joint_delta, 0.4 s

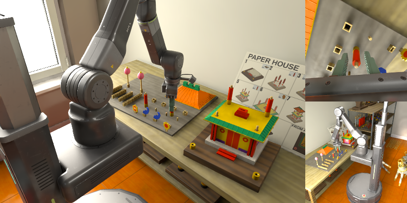R joints -8 49 107 0 24 63, 461 -7 62, -1 0 -100, -82 -58 1, 36. Torso joints 416. Base. Camera -261 -605 651, 61 61 -52, 70 -72 -2

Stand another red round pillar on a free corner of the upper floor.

R500514502500481501475 B500500500
